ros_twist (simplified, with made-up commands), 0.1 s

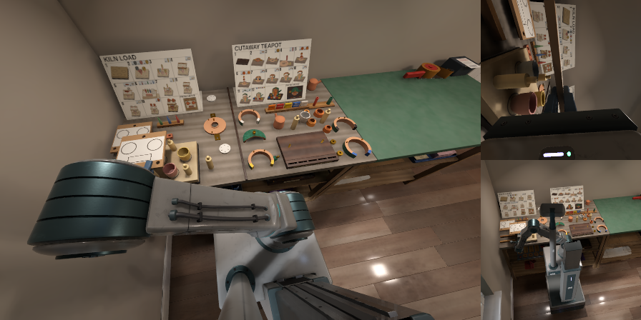R 321 411 991, 98 -18 -1, 1 1 100, 10. Base. Camera -9 139 1493, 51 -9 -86, -17 -99 0

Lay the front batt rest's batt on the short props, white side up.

twist: {linear: {x: 0.005, y: -0.191, z: -0.041}, angular: {x: 0.00, y: 0.00, z: 0.00}}
gripper: {position: 0.000}
cmd_vel: {linear: {x: 0.000, y: 0.000}, angular: {z: 0.00}}
